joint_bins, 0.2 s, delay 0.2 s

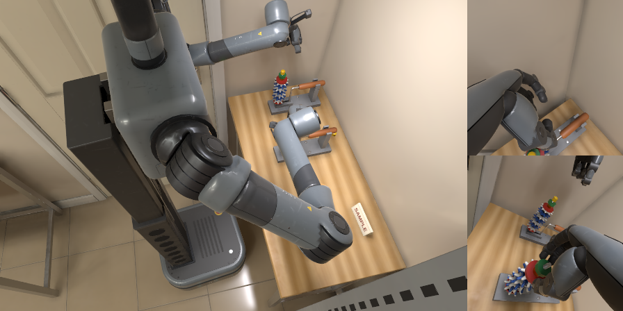R joints 48 45 -83 115 35 -40 31, 439 46 210, 0 3 -100, 44 90 3, 35, tips 17 21 123, 26 73 124, 6 72 125, -13 40 66. L joints 6 26 -10 114 3 -90 99, 566 314 300, 35 -35 -87, -33 -92 23, 17, tips 17 -23 108, 26 -69 109, 6 -44 75, -13 -40 66. Torso joints 932. Base. Camera 72 -495 1129, 13 47 -87, 95 -30 -2

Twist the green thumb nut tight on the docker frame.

155 121 118 114 222 132 26 93 128 128 128 128 128 128 128 128 128 128 128 128 128 128 128 128 128 128 128 44 128 128 128 128 128 128 128 128 128 128 128 128 128 128 128 128
